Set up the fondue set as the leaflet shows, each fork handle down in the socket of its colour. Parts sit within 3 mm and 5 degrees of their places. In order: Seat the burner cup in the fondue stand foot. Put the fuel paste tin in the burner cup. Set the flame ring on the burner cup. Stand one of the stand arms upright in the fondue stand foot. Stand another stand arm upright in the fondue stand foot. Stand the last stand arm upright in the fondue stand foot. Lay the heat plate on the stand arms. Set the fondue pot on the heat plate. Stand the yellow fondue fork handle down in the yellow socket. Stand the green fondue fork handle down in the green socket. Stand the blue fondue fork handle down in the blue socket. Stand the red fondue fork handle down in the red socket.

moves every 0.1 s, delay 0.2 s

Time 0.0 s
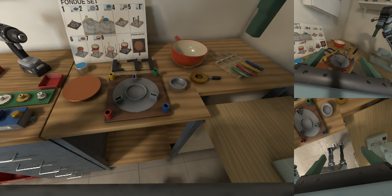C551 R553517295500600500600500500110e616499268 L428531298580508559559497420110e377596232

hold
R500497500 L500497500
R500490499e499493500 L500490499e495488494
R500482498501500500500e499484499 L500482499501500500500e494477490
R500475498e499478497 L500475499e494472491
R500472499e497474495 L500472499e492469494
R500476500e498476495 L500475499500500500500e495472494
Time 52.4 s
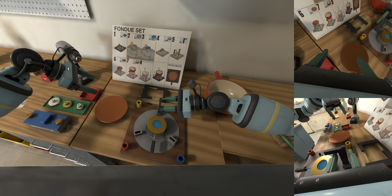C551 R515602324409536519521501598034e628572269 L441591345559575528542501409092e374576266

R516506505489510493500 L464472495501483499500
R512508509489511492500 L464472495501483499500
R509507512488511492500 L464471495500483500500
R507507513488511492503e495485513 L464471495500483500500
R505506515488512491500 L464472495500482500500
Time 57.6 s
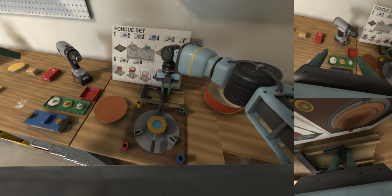C551 R527621357498597475598498482021e569553307 L388549338517574565597501474092e356549240

R507466500504498502500
R514462498508495502500
R521463497513495502500e548474491
R527467495516495502500e553476486
R530471494516496502500e553480481
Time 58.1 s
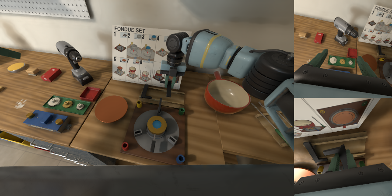C551 R531606357497599485599501487021e579546306 L388549338517574565597501474092e356549240

R531473494517498501500
R532475493517500499500
R532474492518500498500
R531474490518501498500
R530474489517502498500
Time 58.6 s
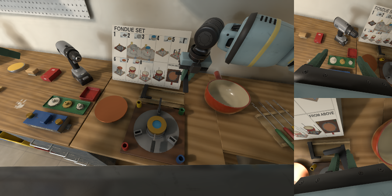C551 R548590354496598518600505492021e607535295 L388549338517574565597501474092e356549240

R527475490515502497500
R523477491514502497500
R517483493511502498500e516494481
R511488495507501499500
R505494498
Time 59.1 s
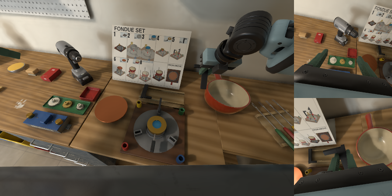C551 R563577348502588547599503490021e625531279 L388549338517574565597501474092e356549240

hold
hold
hold
R500499499
hold
hold
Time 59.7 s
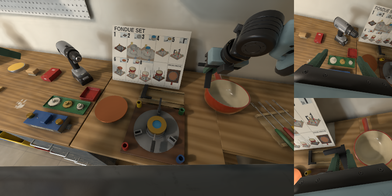C551 R565575348502586551599503490021e628530276 L388549338517574565597501474092e356549240

hold
B499501498
B497504493
B494509487
B491514480
B489518472
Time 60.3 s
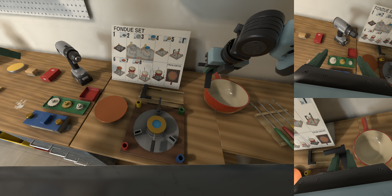C551 R565575347502586551599503490021e628530276 L388549338517574565597501474092e356549240

B486522466
B484525460
B482528456
B481532451
B479535448
